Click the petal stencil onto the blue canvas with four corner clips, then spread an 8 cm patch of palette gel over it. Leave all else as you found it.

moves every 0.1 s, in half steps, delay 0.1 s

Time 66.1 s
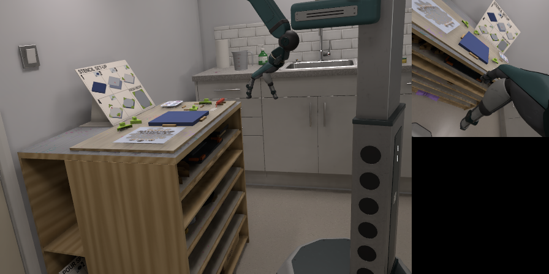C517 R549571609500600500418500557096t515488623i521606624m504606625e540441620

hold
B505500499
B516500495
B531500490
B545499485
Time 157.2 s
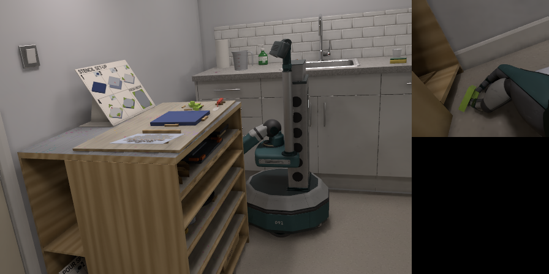C517 R433807778437549440431500572010t515528624i515562625m506544574e514701792

R503480504i501492498m500500497
R505464505t501509498m500500497
R507458507m500500497
R507460505m500500497
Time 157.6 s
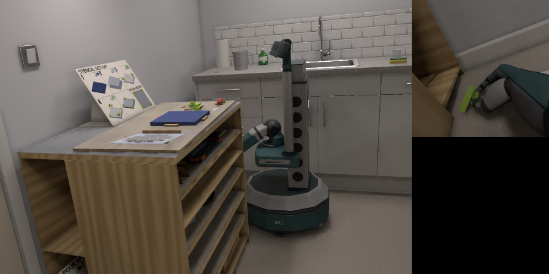C517 R433803779437549440431500572009t515528624i515561625m506544571e511696792

R505472503500500500500
R500486500m500500497
hold
Rm500500497
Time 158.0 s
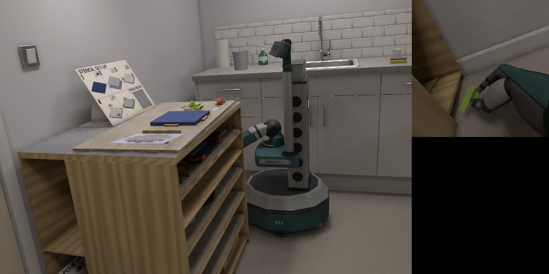C517 R434798780437549440431500573009t515528624i515561625m506544567e508689792

hold
Rm500500497
R503492504
R508452519509500494500
R515410534519498490500
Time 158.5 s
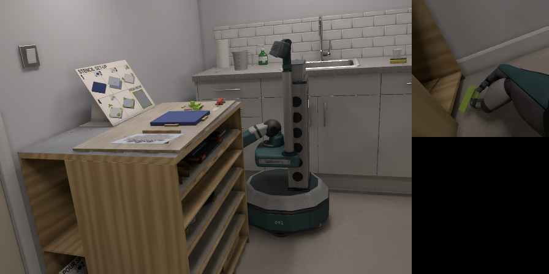C517 R434797780437549440431500573009t515528624i515561625m506544563e508688792

R516386540522496488500
R518384539524496485500
R517378537524494485500
R517376533526492487500
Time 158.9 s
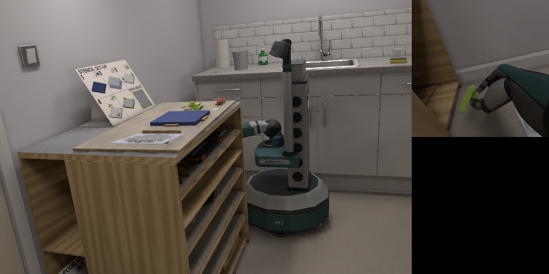C517 R438773789443564449430494571009t515529624i515561625m506544563e503653798

R514372530528488488500
R513366528530486488500
R513362524532482488500
R510360520534480487500
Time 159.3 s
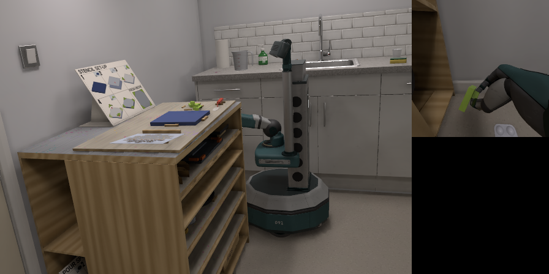C517 R442750796451577458425488565009t515529624i515561625m506544563e508630801

R510358519534478487500
R510356520534478487500
R510358519535476489500
R509358517535474489500
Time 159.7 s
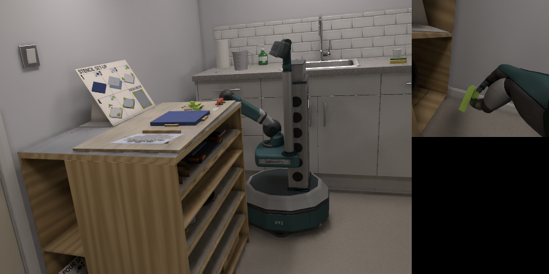C517 R444722801464589472415480549009t515529624i515561625m506544563e525601801

R509358515535474489500
R509356513533474490500
R508356509533474490500
R507356505531472492500
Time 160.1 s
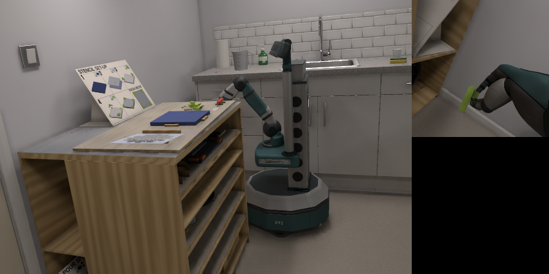C517 R447693805474596489407477527009t515529624i515561625m506544563e547584800

R504358501531472494500
R504358497530472496500
R503358493530472498500
R502360489530472498500
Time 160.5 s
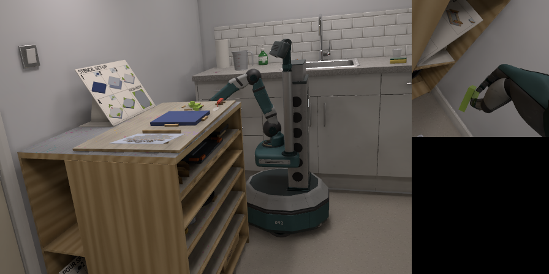C517 R448663806478597507403478503009t515529624i515561625m506544563e565576798

R501362485529472501500
R501362484529472503500
R501360482529472503500
R500362480527472503500
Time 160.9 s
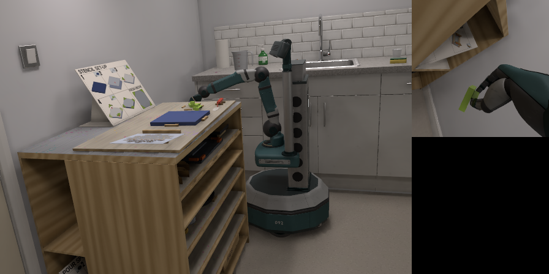C517 R449633804474594523405479478009t515529624i515561625m506544563e576574796

R502364477527472505500
R501368471528470507500
R501374453528468507500
R500386435528464507500
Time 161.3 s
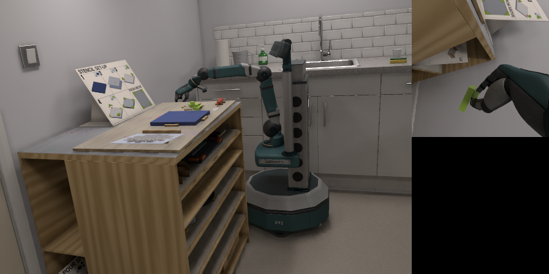C517 R448604800465587536412483455009t515529624i515561625m506544563e578574796

R502406412526462509500
R501426396524460510500
R502444382520460510500
R500460374516462511500
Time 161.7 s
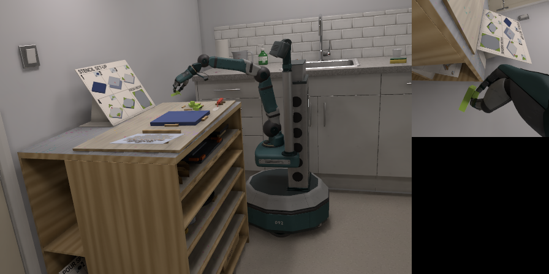C517 R448583783450577540429490430009t515529624i515561625m506544563e576574794

R502470369514462512500
R502476371514464512500
R502484371510466510500
R504490373508470509500
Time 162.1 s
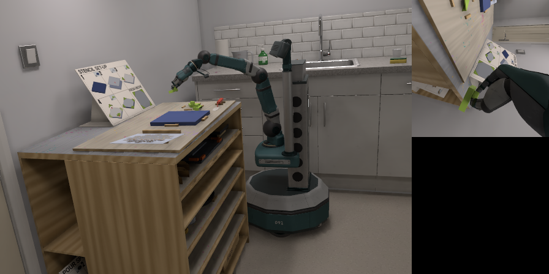C517 R448575758434567534451495413009t515529624i515561625m506544563e571575790

R505496375505472507500
R507502378503474506500
R508508380503476506500
R508512382501478504500
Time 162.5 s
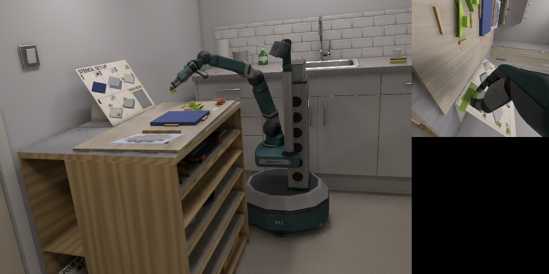C517 R448573732425562523469498405009t515529624i515561625m506544563e565577784

R507514385501480504500
R508514384501480504500
R509512386501480504500
R508514391500482502500
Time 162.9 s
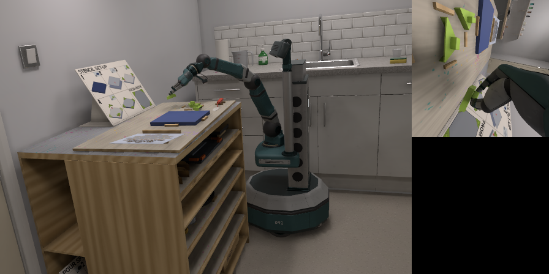C517 R449576709421560512484499401009t515529624i515561625m506544563e558581775

R507528417500488502500
R506540446500492502500
R505526475
hold
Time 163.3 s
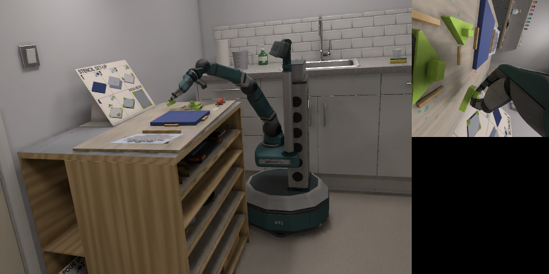C517 R449581691419558505493500400009t515529624i515561625m506544563e554586768

hold
R502500500
R500502500500500500500
R500500500
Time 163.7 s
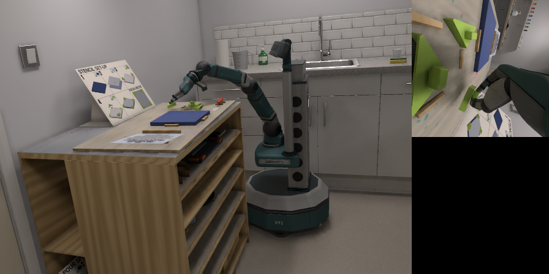C517 R450582690419558505494500400009t515529624i515561625m506544563e554586768

R500502498
R502504498
hold
hold
hold
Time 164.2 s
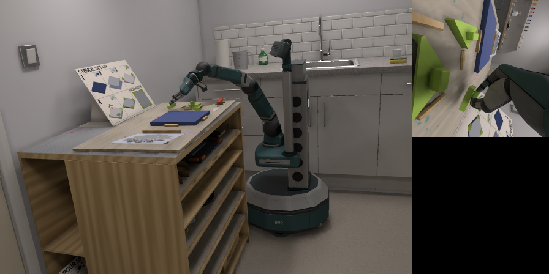C517 R450583689419558505494500400009t515529624i515561625m506544563e554585768

R500508500
R500516500
R500522500
R500520500t501507498i501494498m500501500
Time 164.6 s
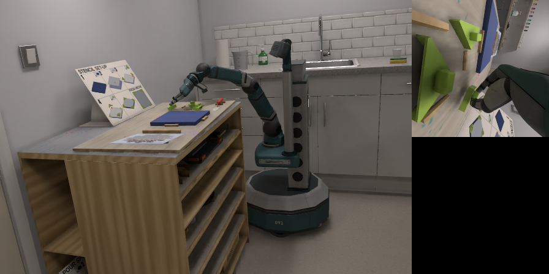C517 R450585689419558505494500400009t515529624i515561625m506544563e555585768

R500512500t500502500i500498500
Rt500499500i500501500m500499500
Rt500496500i500503500m500499500
Rt500495500i500505500
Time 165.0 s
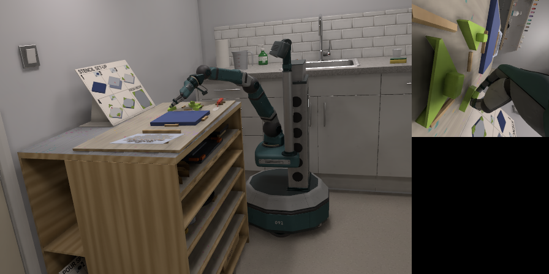C517 R450587689419558505494500400011t515527624i515562626m507544563e556584769

Rt500493500i500510500m500501504
Rt500497500i500507500m500500504
Rm500500509
Rm500499507
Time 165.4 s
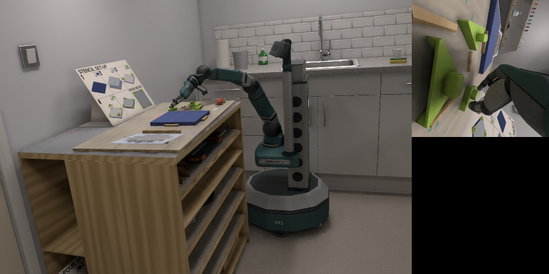C517 R450587689419558505494500400020t515522624i515571625m507544566e556584769

Rm500500506
hold
hold
R499464506
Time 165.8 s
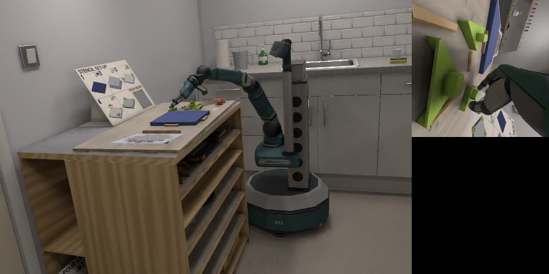C517 R450587689419558505494500400020t515522624i515571625m507544573e556584769

R499434518500502500500m500500501
R497438562500510498500
R493464603497516496500
R492476628497520496500
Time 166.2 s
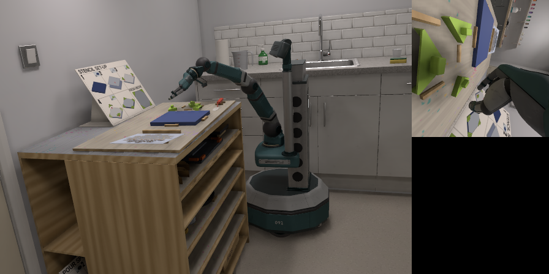C517 R449577698420559508490500401020t515522624i515571625m507543574e554585769

R492486630497522496500
R491488634497524496500
R491488636497524496500
R491494636499524496500
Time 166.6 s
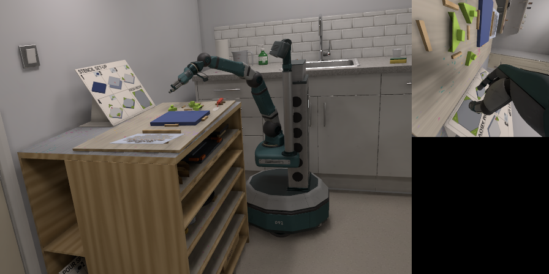C517 R448574725423561519474498403020t515522624i515571625m507543574e563578781

R494500640499526496500
R496508641501526494500
R499516643501528494500
R501524642501528494500
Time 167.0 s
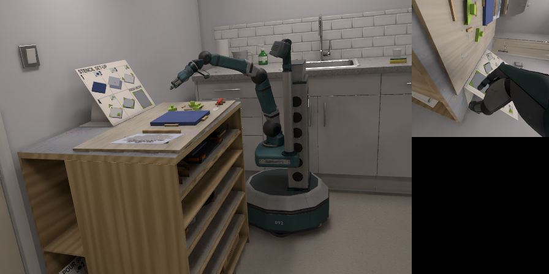C517 R448575753430563532457498410020t515522624i515571625m507543574e571575789

R505528644501528494500
R505536642501528494500
R504544640501528494500
R506564629500526492500
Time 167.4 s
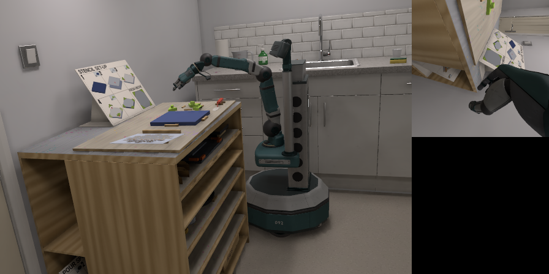C517 R450582782440566545440500420020t515522624i515571625m507543574e579574794

R508586615500524492500
R509608592501520494500
R511624569501514496500
R513636546501510496500
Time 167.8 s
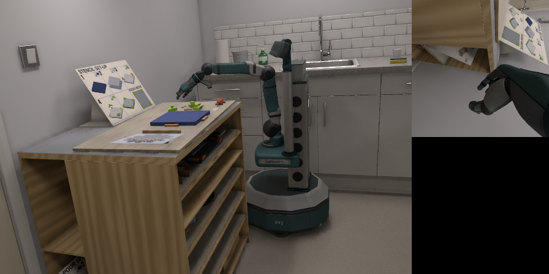C517 R452601803451569554428503430020t515522624i515571625m507543574e584573796

R514640530499506496500
R514642522499504496500
R514640520501504496500
R514640518499504496500
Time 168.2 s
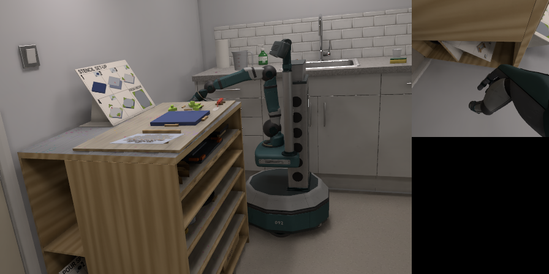C517 R455630809455570556425505434020t515522624i515571625m507543574e586573796

R513642514
R512642512500502498500
R514642510500502498500
R514640508
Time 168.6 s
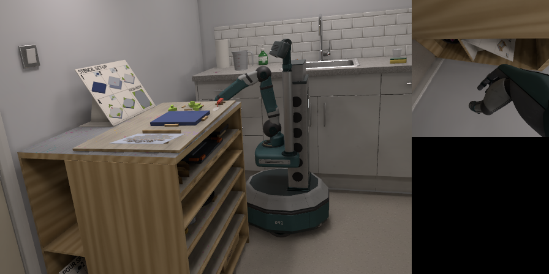C517 R458660812457571557424506435020t515522624i515571625m507543574e578574796

R513640506
R513642502500500502500
R514642499
R513642495501500504500
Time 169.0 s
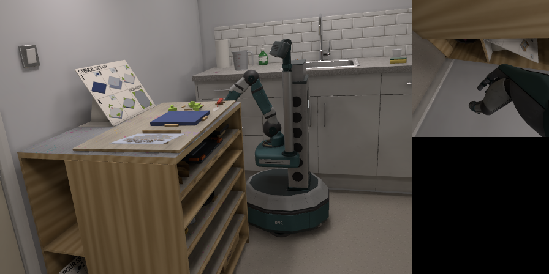C517 R461690813458570557423506436020t515522624i515571625m507543574e560578798

R513642493501498504500
R511640492501498504500
R512640490501498506500
R512640490501498506500
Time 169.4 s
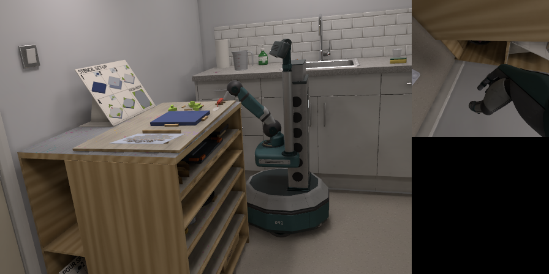C517 R463720812455569557424504436020t515522624i515571625m507543574e535592800

R512640490501498506500
R512638490
R512634488501498504500
R512628486501496504500
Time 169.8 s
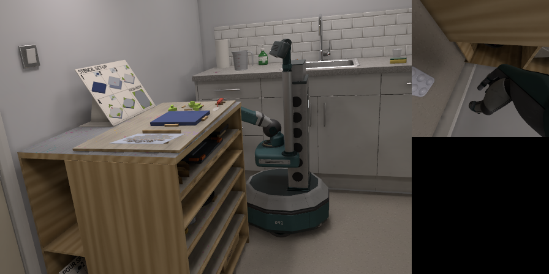C517 R466749810452567557424502434020t515522624i515571625m507543574e513618801

R513624485501496504500
R513618485501496504500
R513616483501496504500
R513610483502494502500
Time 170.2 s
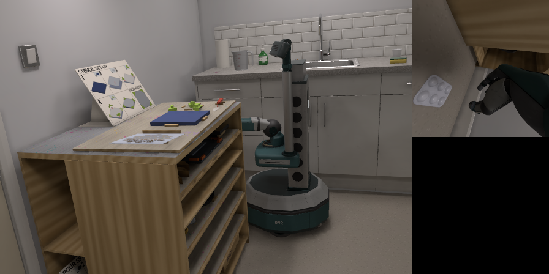C517 R468775807449565556426500433020t515522624i515571625m507543574e504646800

R513600483
R508564488
R503526493500498502500
hold
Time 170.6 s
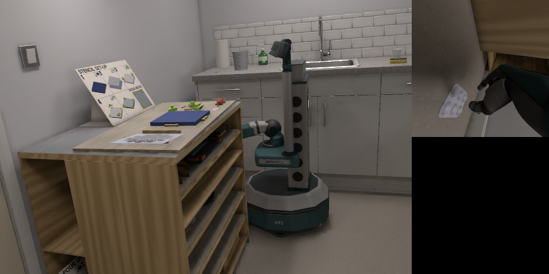C517 R470792805447564555428500431020t515522624i515571625m507543574e503667798

hold
hold
hold
R494520503500502498500
R487540509
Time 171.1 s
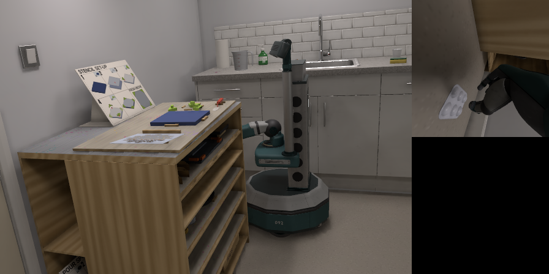C517 R470792805447564555428500430020t515522624i515571625m507543574e503669798

R484548511500504500500
R484546511
R487540509
R491532508500502500500
